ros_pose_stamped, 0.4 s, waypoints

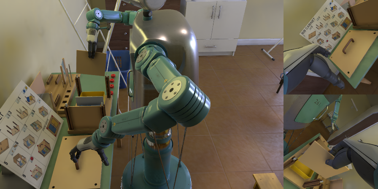R 351 -204 1038, 17 20 -96, -2 98 20, 0, tips 15 38 124, 23 51 125, 7 52 125. L 293 379 894, 0 1 -100, -97 26 0, 96, tips 15 12 123, 21 -106 124, 4 -106 125. Base. Camera 126 975 1597, -3 -82 -57, -100 4 -1
right_pose: {position: {x: 0.3513, y: -0.2039, z: 1.0378}, orientation: {x: -0.001, y: 0.991, z: 0.100, w: 0.088}}
right_gripper: {position: 0.0000}
right_thumb: {thumb_x: 0.0146, thumb_y: 0.0384, thumb_z: 0.1236}
right_index: {index_x: 0.0229, index_y: 0.0515, index_z: 0.1250}
right_middle: {middle_x: 0.0068, middle_y: 0.0525, middle_z: 0.1249}
left_pose: {position: {x: 0.2934, y: 0.3792, z: 0.8937}, orientation: {x: -0.608, y: 0.794, z: 0.003, w: 0.001}}
left_gripper: {position: 0.0960}
left_thumb: {thumb_x: 0.0151, thumb_y: 0.0120, thumb_z: 0.1231}
left_index: {index_x: 0.0212, index_y: -0.1057, index_z: 0.1242}
left_middle: {middle_x: 0.0041, middle_y: -0.1062, middle_z: 0.1253}
base: {forward: 0.0000, left: 0.0000, turn_left: 0.000}

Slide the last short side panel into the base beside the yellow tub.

right_pose: {position: {x: 0.3506, y: -0.2034, z: 1.0297}, orientation: {x: 0.015, y: 0.991, z: 0.090, w: 0.095}}
right_thumb: {thumb_x: 0.0162, thumb_y: 0.0567, thumb_z: 0.1164}
right_index: {index_x: 0.0209, index_y: 0.0425, index_z: 0.1210}
right_middle: {middle_x: 0.0055, middle_y: 0.0442, middle_z: 0.1203}
left_pose: {position: {x: 0.2933, y: 0.3792, z: 0.8937}, orientation: {x: -0.608, y: 0.794, z: 0.003, w: 0.001}}
base: {forward: -0.0002, left: 0.0000, turn_left: 0.000}
